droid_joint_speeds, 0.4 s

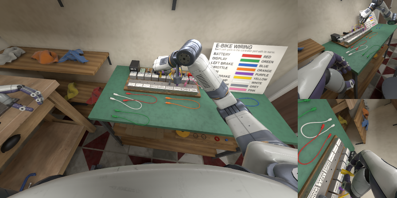R joints 53 29 -38 111 52 -84 -27, 582 -94 175, 45 -15 -88, 31 95 0, 1, tips 17 35 106, 19 56 107, 6 45 63, -10 43 56, -22 42 51. L joints 78 95 -81 83 146 -83 -49, 391 479 183, -25 -49 -84, -75 64 -15, 24, tips 15 -28 124, 21 -66 125, 4 -66 125, -12 -67 122, -27 -69 109. Torso joints 673. Base. Camera 125 -3 538, 61 -3 -79, -5 -100 0

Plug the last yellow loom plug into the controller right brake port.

[-0.18, -0.04, -0.33, 0.04, -1.06, 0.62, -0.14, 1.00, 0.000, 0.000, 0.000, 0.000, 0.000, 0.000, 0.000, 0.000, 0.000, 0.000, 0.000, 0.000, 0.000, 0.000, 0.000, 0.00, 0.00, 0.00, 0.00, 0.00, 0.00, 0.00, 0.76, 0.000, 0.000, 0.000, 0.000, 0.000, 0.000, 0.000, 0.000, 0.000, 0.000, 0.000, 0.000, 0.000, 0.000, 0.000, 0.000, 0.000, 0.000, 0.000]
